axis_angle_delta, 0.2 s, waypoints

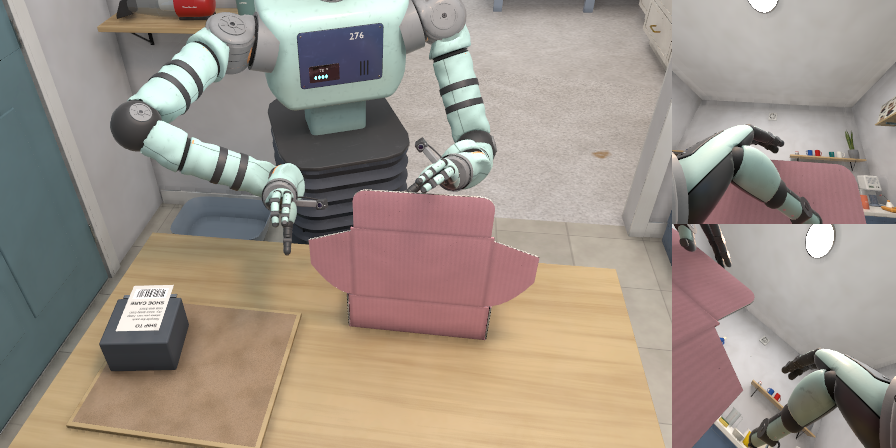R 541 -203 232, 93 -16 -33, 33 -6 94, 75, tips 13 -5 105, 18 83 106, 4 84 105. L 577 1 303, 41 -90 -16, -64 -16 -75, 81, tips 13 10 103, 18 -89 104, 3 -90 105. Base. Camera 1314 -254 843, -78 14 -61, 21 98 -5

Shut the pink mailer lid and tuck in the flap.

right position: 1.2 -0.8 0.1; rotation: -0.20 -0.97 0.14 3.5; thumb: 0.0 0.1 0.0; index: 0.0 -0.1 0.0; middle: 0.0 0.0 0.0
left position: 0.6 -0.7 -0.4; rotation: 0.71 0.51 0.48 0.1
base: 0.1 -0.1 0.1
